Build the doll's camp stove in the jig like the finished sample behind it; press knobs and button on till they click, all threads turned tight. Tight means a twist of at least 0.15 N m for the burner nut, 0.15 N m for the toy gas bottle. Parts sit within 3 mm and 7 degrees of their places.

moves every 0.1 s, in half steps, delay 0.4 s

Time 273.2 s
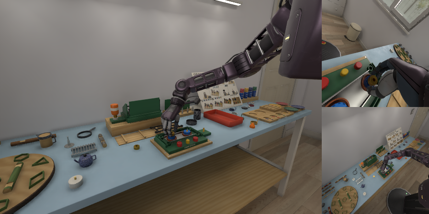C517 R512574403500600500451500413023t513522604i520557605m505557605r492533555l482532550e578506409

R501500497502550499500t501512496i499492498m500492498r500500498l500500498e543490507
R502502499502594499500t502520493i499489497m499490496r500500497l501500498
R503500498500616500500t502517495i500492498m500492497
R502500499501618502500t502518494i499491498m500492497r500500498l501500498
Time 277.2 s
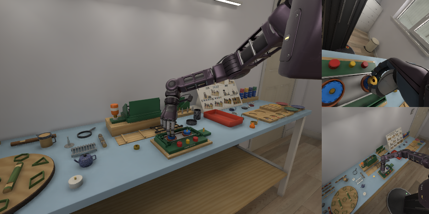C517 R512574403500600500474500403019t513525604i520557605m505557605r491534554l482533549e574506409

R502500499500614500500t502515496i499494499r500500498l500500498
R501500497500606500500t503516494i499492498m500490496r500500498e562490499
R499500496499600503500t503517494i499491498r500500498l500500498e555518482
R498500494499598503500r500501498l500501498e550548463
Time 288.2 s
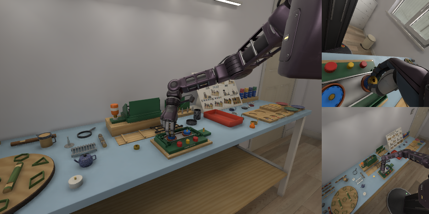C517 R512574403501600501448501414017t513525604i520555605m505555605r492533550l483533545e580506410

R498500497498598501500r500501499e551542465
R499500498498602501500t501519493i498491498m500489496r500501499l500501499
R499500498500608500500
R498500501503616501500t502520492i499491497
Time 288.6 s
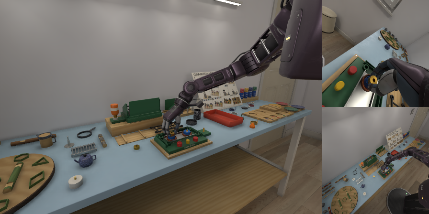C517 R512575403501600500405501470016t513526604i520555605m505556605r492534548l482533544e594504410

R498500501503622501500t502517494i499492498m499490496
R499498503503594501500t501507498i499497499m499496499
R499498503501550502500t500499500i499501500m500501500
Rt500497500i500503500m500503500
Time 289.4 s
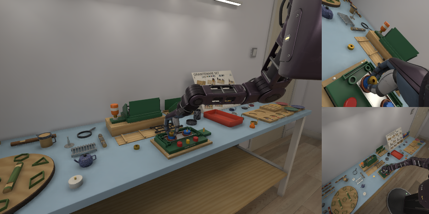C517 R512574403500600500430500571019t513523604i520555605m505556605r492535547l482534543e597526391

R498500497502496499500t499498500l500498502
R499500498502462499500r500499505l500499504
R499500498499416498500t500499500
R502500499499384498500l500500502
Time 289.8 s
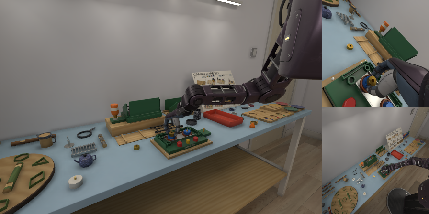C517 R512574403500600500430500571027t513520604i520560605m506560605r492535548l482534543e597526391

R502498499500376500500l500500501
R500498500498384501500r499500503l500499503
R499496503498396501500
R501496504498404501500r500500502l500500501
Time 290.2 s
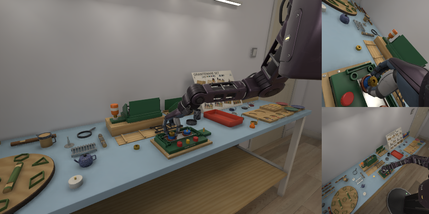C517 R512575403501600500411501545028t512519604i520560605m506560605r492534552l482533547e598521396

R499498503501400502500r500500501l501500501
R499498498498390501500t500502500i500498500m500497500
R498498497498380501500t500505500i500495500m500495500
R497496495498376501500m500495500e400508498
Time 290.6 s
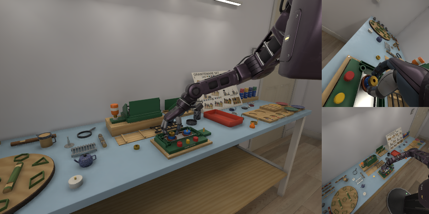C517 R512575403501600500403501474028t512519604i520560605m506560605r491533555l482532549e596506408

R498496497498402501500t500504500i500495500m500497500
R499496498500446500500i500499499m500498499
Rt501510497i499495499m499495498r500501498l500501499
R502500499502500499500t502518494i499491497m499492496r500500497l500500498
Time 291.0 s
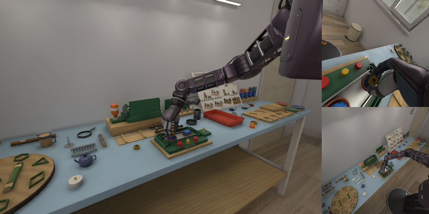C517 R512575403500600500443500418023t513522604i520557605m506557606r492533555l482532550e585507409

R502500499502534499500t502519493i498490497m499491496
R501500497502578499500t501513496m500493498r500500498l501500498e571488508
R503500498501612502500t501514496r500500498l501500498
R503500498501622502500t502516495i499490497m500493498r500500498
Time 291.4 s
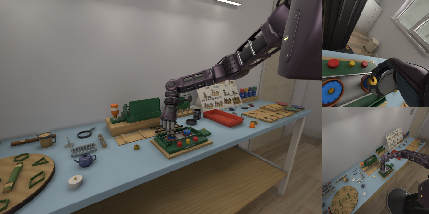C517 R512574403500600500474500403017t513525604i520556605m505555605r492534554l482533549e574507409

R502500499500616500500t503519494i499489497m500491497r500500498l500500498
R501500497500606500500t504519493i499488496r500500498l500500498e559500491
R499500496498598501500r500500498e552528474
R499500496499600503500m500491496r500500498l500501498
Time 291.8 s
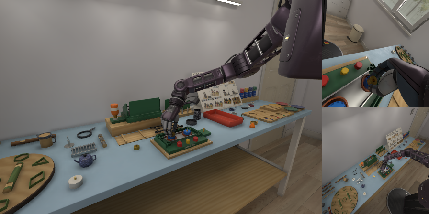C517 R512574403501600501424501435016t511526604i520555605m505554605r492534552l483533547e587504410

R499500496501604502500
R498500497501612502500
R498500497501622502500
R499498498501608502500t503511497i498494499m500495499
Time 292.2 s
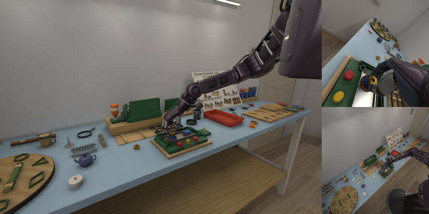C517 R512575403501600500401501487015t511526604i521554605m505554605r492533550l482533545e595505408

R500498500503568501500t500501500i500499500m500499500
R500500500502526499500t500498500i500502500m500502500
R500500500t500497500i501504500m500504500
Rt500497500i500505500m500505500
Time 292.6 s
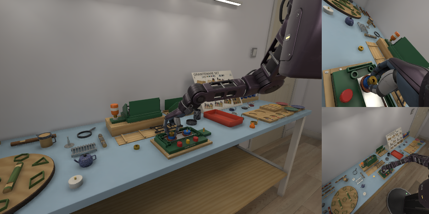C517 R512575403500600499417500556015t510525604i521554605m505553604r492533548l482534544e599519398

R499500498500500500500
Rt501497500i499501500r500500502l500500501
Rt502498500i499500500m500501500r500500503l500500503
R499500498500478500500t502498500i499500500m500501500r500499503l500499503
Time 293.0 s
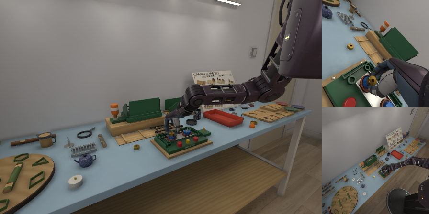C517 R512574403500600500430500571021t510522604i521557605m505556605r492533548l482534544e597525392

R499500498500434500500r500501504l500499505
R499500498502396499500i500501500r500501503
R500498500500380500500r500501503
R500498500500382500500
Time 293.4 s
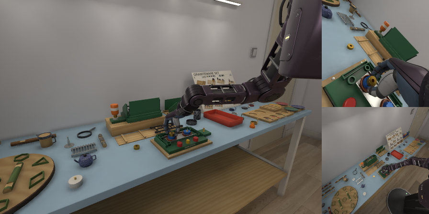C517 R512575403500600500429500571027t511520604i520559605m505559605r492533551l482534545e597525392

R499496503498394501500
R499498503500402500500r500500501
R499498503500404500500
R499498498500394500500
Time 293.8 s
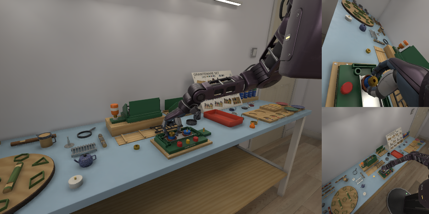C517 R512575402501600500400501506028t512519604i520560605m505560605r492534555l482533550e598510405

R498496497498384501500t501504500i500496500m500495500
R497496495498376501500
R497496495498386501500t500504500i500496500m500495500e404504498
R499498496498424501500t500503500i499500500m499500500
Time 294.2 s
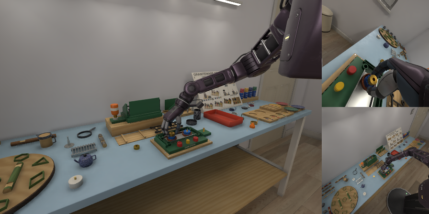C517 R512575403501600501412502452028t512519604i520560605m505560605r492534555l482533550e592504409

Rt500499500i499500500m500499500
Rt501508498i499496499m500495498r500500499l500500499
R502498499502514499500t501516495i499491498m500491497r500500497l501500498
R499500498502556499500t501517494m500491496
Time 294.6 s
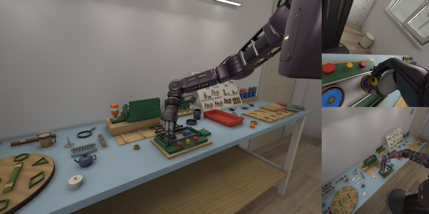C517 R512574403500600500471500404021t513522604i520557605m505556605r492534555l482533550e574506409

R500500500502596499500t501516495i499492498m500490496l501501498
R502500499500616500500t501513496i499494498m500492497r500500498l501500498e591480509
R502500499500618500500t501513496i499493498m499491497r500500498
R502500499500610500500t501516495i499492498m499490496r500500498l500500498e564482502
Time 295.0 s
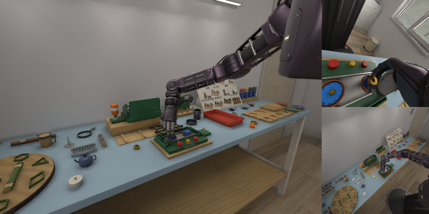C517 R512575403500600500463500407017t513525604i520555605m505555605r492534553l482533548e576506409

R501500497501600502500t501518494i499491498m499489496r500500498l500500498e556510486
R499500496499594503500t501519493r500500498e551544465
R498500497499604503500i499491497r500500498l500500498e545572445
R499500498500616500500t502519493r499501498l500501499
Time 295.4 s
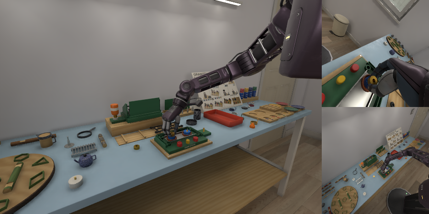C517 R512575403501600500414501449017t513525604i520555605m505555605r492534551l483533546e588503410

R498500501502628499500
R498500501503624501500t502514495i499494498m500491496
R501498502501586502500t500505499i499498500m500497499r501500500
R501498502501542502500t499499500i500501500m500501500r501499501l500499500
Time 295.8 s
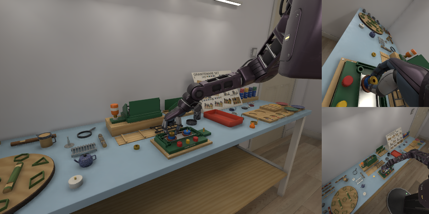C517 R512575402501600499401501510016t512525604i520554605m505555605r492534549l482533544e598509405

Rt499497500i500503500m500503500
Rt499497500i500504500m500505500
Rm500504500
hold
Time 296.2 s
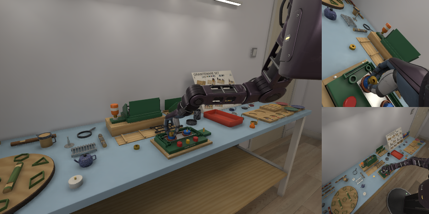C517 R512574403499600499428500570018t513524604i520555605m505555605r492534548l482534544e597525392

hold
R498500497499492498500t500499500i500501500r499500503l501499502
R498502497499452498500t501498500l500500504
R498502497501408497500i500501500r500499503
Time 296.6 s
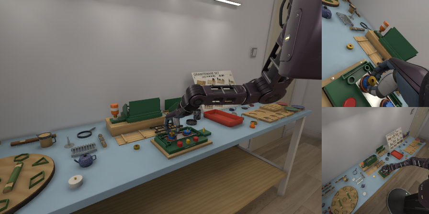C517 R512574403499600500430500571025t512521604i520558605m505560605r492534549l482533544e597526391

R500500500500382500500r500500502l500500502
R502498499498376501500r500500502l500500501e491398583
R500496500499388503500l500500501e469402575
R501496504501400502500r500500502l500500501
R500498507500408500500l500500501e455456533
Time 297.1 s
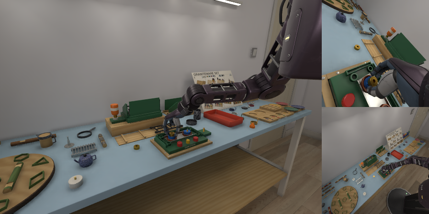C517 R512575402501600500413501550027t512519604i520559605m505560605r492533552l482533547e599521396

R499498503500402500500l500500502
R497496499498394501500r500501501
R497496495498384501500
R497496495498378501500
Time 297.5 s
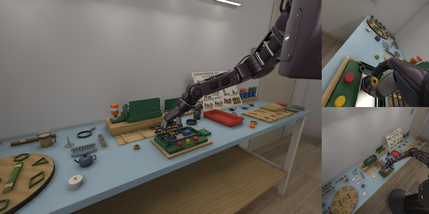C517 R512575403501600501404501472028t513519604i520560605m505560605r492533554l482533549e593503410

R499496496498404501500
R499498496500448500500
hold
R502500499
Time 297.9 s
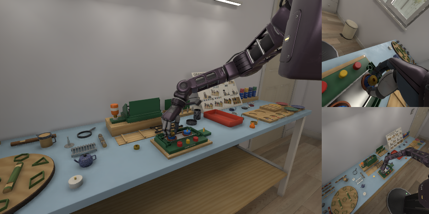C517 R512575403501600501436501423028t513519604i520560605m505560605r492534555l482533550e584504410

R502498499500500500500
hold
hold
R499500498t500501500i500498500m500498500
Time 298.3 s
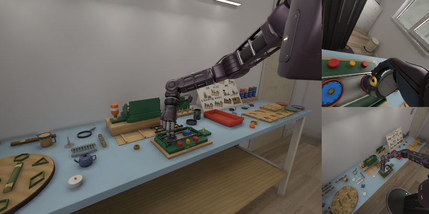C517 R512575403500600500474500403028t513519604i520560605m505560605r492534556l482533550e574506409

Rt500504500i500496500m500495500
Ri500496500
R501500497t500504500i500496500m500495500
Rt500503500i500496500
R501500497t500503500i500501500m500499500
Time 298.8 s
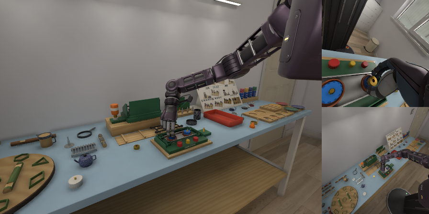C517 R512575403500600500474500403027t513519604i520559605m505559605r492534556l482533550e574506409

Rt500507498i499497499m500497498r500500499l501500499
Rt502518494i499491497m500491496r500500498l501500498
Rt503527489i498486495m499486494r500500497
Ri498486495l501500498
Rt503526489i498485495m499486494r500500498l501500498
Rr500500498
R501498497500502500500m501488495r500500498l500500498
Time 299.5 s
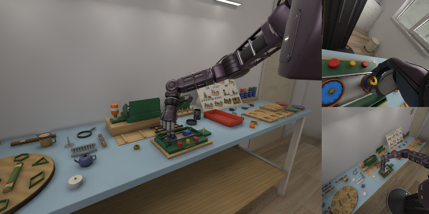C517 R512575403500600500474500403018t513524604i520555605m505554605r492534555l482533549e573506409

R501498497500534500500r500500498l500500498
R501498497502578499500r500500498l500500498e566488508
R502498496502610499500t503523491i497488496m500490495r500500498l500500498
R503500498500618500500t504525490i497488496m499489495r500500498
